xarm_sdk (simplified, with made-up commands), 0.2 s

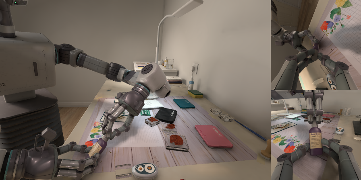R 729 56 29, 23 91 -34, 97 -23 5, 28, tips 0 -23 145, 12 21 146, -12 23 146. L 740 119 76, -9 -74 -67, 9 66 -74, 4, tips 0 11 145, 12 -10 146, -12 -9 146. Camera 1021 -83 328, -63 71 -31, 74 67 2
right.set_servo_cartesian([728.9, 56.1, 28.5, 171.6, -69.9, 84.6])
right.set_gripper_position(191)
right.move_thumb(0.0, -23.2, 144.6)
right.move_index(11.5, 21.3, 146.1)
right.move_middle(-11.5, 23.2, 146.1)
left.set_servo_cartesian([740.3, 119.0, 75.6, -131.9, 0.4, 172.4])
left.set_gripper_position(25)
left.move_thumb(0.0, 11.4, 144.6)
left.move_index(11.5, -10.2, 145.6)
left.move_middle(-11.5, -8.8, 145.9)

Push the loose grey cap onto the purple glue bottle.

right.set_servo_cartesian([729.2, 61.5, 29.8, 172.1, -70.2, 84.2])
right.set_gripper_position(93)
right.move_thumb(0.0, -3.6, 137.0)
right.move_index(11.5, 7.4, 142.1)
right.move_middle(-11.5, 4.2, 139.4)
left.set_servo_cartesian([737.4, 109.3, 63.9, -132.3, 0.0, 172.0])
left.set_gripper_position(0)
left.move_thumb(0.0, -12.8, 131.4)
left.move_index(11.5, 8.1, 137.6)
left.move_middle(-11.5, 11.8, 136.1)
